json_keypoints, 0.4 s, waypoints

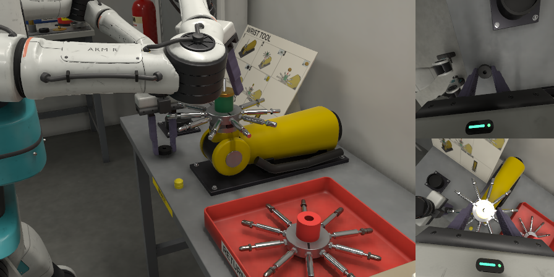R 549 -12 246, 37 17 -91, 41 -91 0, 72. L 449 165 23, 0 0 -100, 100 -6 0, 40. Camera 117 -881 581, 37 82 -44, 91 -42 -3
{"right": {"points": [504.7, -32.3, 355.7, 530.2, 29.8, 246.1, 568.3, -54.0, 246.1]}, "left": {"points": [449.3, 165.7, 142.8, 479.1, 163.5, 22.8, 419.6, 167.4, 22.8]}}

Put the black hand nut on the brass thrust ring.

{"right": {"points": [451.6, -51.1, 374.4, 479.9, 10.1, 264.9, 514.6, -75.2, 264.9]}, "left": {"points": [454.2, 167.8, 214.7, 464.7, 167.2, 94.7, 443.7, 167.9, 94.7]}}
